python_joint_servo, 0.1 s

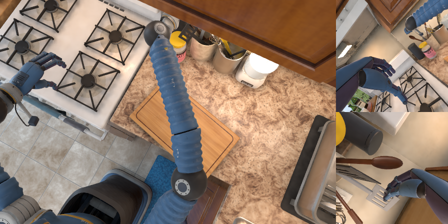R joints 132 8 -107 54 47 -55 -5, 1102 -57 336, 67 -70 -24, 73 68 5, 0, tips 14 35 144, 22 48 142, 6 49 142, -11 50 138. L joints 132 58 -68 121 72 -93 58, 625 274 330, 41 0 -91, -91 0 -41, 70, tips 15 1 143, 23 -84 142, 6 -84 142, -10 -85 137. Torso joints 169. Camera 563 -197 1049, 17 10 -98, 46 -89 -1
right.servo_j([2.310, 0.146, -1.861, 0.948, 0.812, -0.955, -0.086])
right.gripper.move(0.000)
right.move_thumb(0.014, 0.035, 0.144)
right.move_index(0.022, 0.048, 0.142)
right.move_middle(0.006, 0.049, 0.142)
right.move_ring(-0.011, 0.050, 0.138)
left.servo_j([2.297, 1.020, -1.179, 2.107, 1.253, -1.622, 1.017])
left.gripper.move(0.070)
left.move_thumb(0.015, 0.001, 0.143)
left.move_index(0.023, -0.084, 0.142)
left.move_middle(0.006, -0.084, 0.142)
left.move_ring(-0.010, -0.085, 0.137)
torso.move(0.169)

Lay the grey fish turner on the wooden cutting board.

right.servo_j([2.328, 0.212, -1.867, 1.058, 0.737, -0.848, -0.110])
right.move_thumb(0.017, 0.059, 0.140)
right.move_index(0.020, 0.036, 0.136)
right.move_middle(0.006, 0.043, 0.138)
right.move_ring(-0.011, 0.046, 0.136)
left.servo_j([2.298, 1.019, -1.178, 2.106, 1.253, -1.622, 1.016])
left.move_thumb(0.015, 0.002, 0.142)
left.move_ring(-0.010, -0.086, 0.137)
